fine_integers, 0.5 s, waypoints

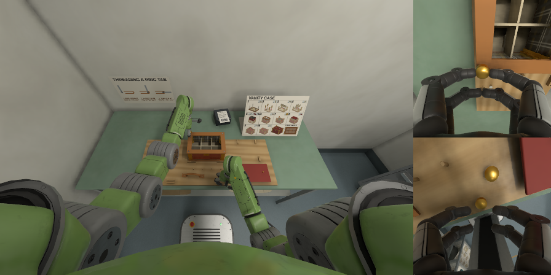R 335 -114 37, -7 2 -100, -34 -94 0, 33, tips 18 -25 130, 18 24 131, -18 24 130, -18 -24 130. L 638 130 141, 0 7 -100, -100 1 0, 17, tips 18 17 130, 18 -16 130, -18 -7 127, -18 7 126. Base. Head 0 56. Camera 105 0 877, 56 0 -83, 0 -100 0
33511,-11419,3673,-30829,5430,1083,3290,1849,-2457,13032,1842,2433,13051,-1842,2415,13042,-1842,-2410,13048,63837,12951,14145,-21683,21995,793,1715,1845,1681,13010,1842,-1633,12973,-1842,-676,12659,-1842,734,12592,0,0,0,7,9775

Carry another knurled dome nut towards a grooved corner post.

33473,-11293,939,-30833,5423,1093,3307,1849,-2420,13039,1842,2449,13104,-1842,2446,13007,-1842,-2479,13063,63842,12957,14156,-21670,22030,768,217,1845,1078,12770,1842,-607,12495,-1842,-587,12628,-1842,636,12549,-11,-4,-2,34,9776
